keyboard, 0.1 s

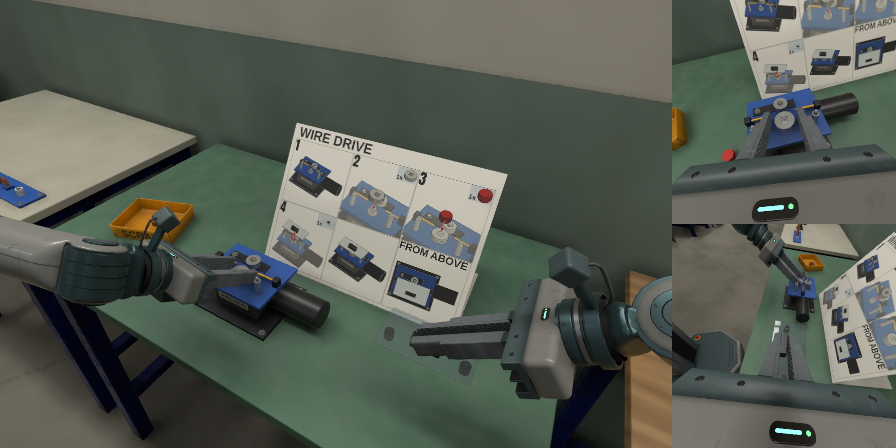R 121 419 323, -70 60 40, 50 1 87, 13. L -168 503 536, 49 58 65, 79 0 -61, 47. Base. Camera 1445, 1 60 80, 100 -2 0

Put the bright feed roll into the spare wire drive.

R> x12 L> r7
